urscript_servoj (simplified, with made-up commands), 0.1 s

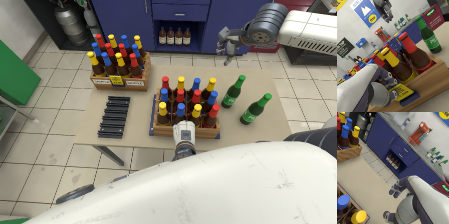R joints 105 84 -114 120 56 -57 57, 498 -400 314, 1 0 -100, 98 -17 0, 40, tips 15 19 124, 24 74 126, 6 74 126, -10 40 66, -22 39 60. L joints 19 2 -89 107 -35 -82 68, 315 -178 147, 34 -15 -93, -85 37 -37, 0, tips 14 -41 124, 24 -54 125, 6 -55 125, -10 -42 56, -22 -42 51. Torso joints 812. Base. Head -20 61. Camera 112 -23 746, 46 -17 -87, -35 -94 0
right: servoj([1.8322, 1.4745, -1.9915, 2.0870, 0.9775, -0.9954, 0.9866])
right: rq_move(148)
right: set_thumb([0.015, 0.019, 0.124])
right: set_index([0.024, 0.074, 0.126])
right: set_middle([0.006, 0.074, 0.126])
right: set_ring([-0.010, 0.040, 0.066])
right: set_little([-0.022, 0.039, 0.060])
left: servoj([0.3393, 0.0377, -1.5620, 1.8599, -0.6075, -1.4227, 1.1924])
left: rq_move(255)
left: set_thumb([0.014, -0.041, 0.124])
left: set_index([0.024, -0.054, 0.125])
left: set_middle([0.006, -0.055, 0.125])
left: set_ring([-0.010, -0.042, 0.056])
left: set_little([-0.022, -0.042, 0.051])
set_torso([0.812])
set_base([0.000, 0.000, 0.0000])
set_head([-0.3550, 1.0564])

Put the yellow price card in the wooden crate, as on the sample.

right: set_index([0.024, 0.075, 0.126])
right: set_little([-0.021, 0.039, 0.060])
left: servoj([0.3374, 0.0287, -1.5621, 1.8469, -0.6101, -1.4167, 1.1956])
left: set_thumb([0.017, -0.060, 0.116])
left: set_index([0.021, -0.044, 0.121])
left: set_middle([0.005, -0.046, 0.120])
set_base([0.000, 0.000, -0.0002])
